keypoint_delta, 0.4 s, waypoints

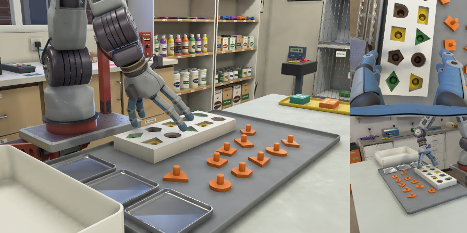R -33 241 831, 35 87 34, 82 -12 -55, 126, tips 18 -74 147, 18 74 147, -18 74 147, -18 -74 147. Base. Camera 318, 0 27 96, 100 -1 0

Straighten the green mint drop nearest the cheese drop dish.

R500501461i500500500m500500500r500500500 B500500500
